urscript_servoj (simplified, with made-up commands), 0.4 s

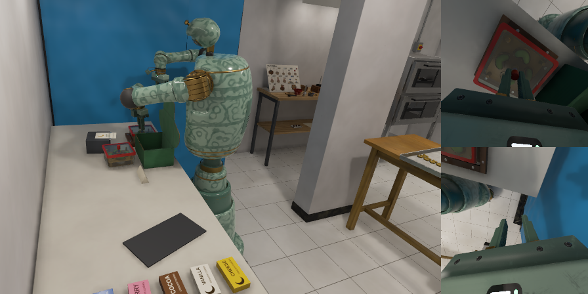R joints 112 69 -108 115 -118 101 -48, 422 -340 220, 1 0 -100, 88 -48 0, 31. L joints 79 1 -93 77 107 -94 158, 431 -77 80, -7 -10 -99, -81 59 0, 15. Torso joints 347. Base. Camera -213 1455 715, 11 -91 -40, -98 -16 10
right: servoj([1.9529, 1.1997, -1.8882, 2.0046, -2.0587, 1.7632, -0.8291])
right: rq_move(183)
left: servoj([1.3732, 0.0132, -1.6220, 1.3411, 1.8647, -1.6319, 2.7657])
left: rq_move(221)
set_torso([0.347])
set_base([0.000, 0.000, 0.0000])

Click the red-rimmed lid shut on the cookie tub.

right: servoj([1.9526, 1.1989, -1.8881, 2.0039, -2.0585, 1.7632, -0.8289])
left: servoj([1.3696, 0.0141, -1.6207, 1.3364, 1.8655, -1.6294, 2.7586])
left: rq_move(190)
set_base([0.000, 0.000, -0.0001])
